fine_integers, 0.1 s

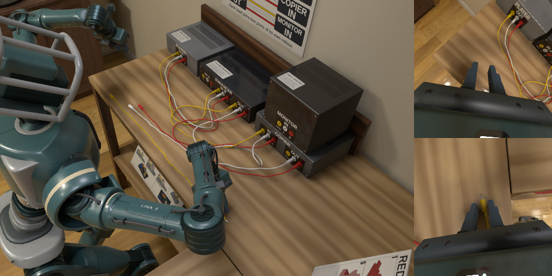R 384 -336 27, 6 -49 -87, -99 -12 0, 22. L 415 355 204, 42 28 -86, 57 -82 0, 23. Base. Camera 1 -793 993, 39 55 -73, 83 -56 2
38427,-33602,2674,20569,-18202,5400,2239,41538,35451,20388,-27627,-8581,-7485,2265,0,0,0

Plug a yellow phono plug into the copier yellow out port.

38426,-33603,1374,20580,-18216,5407,2239,41539,35445,20397,-27626,-8581,-7488,2265,13,-3,4
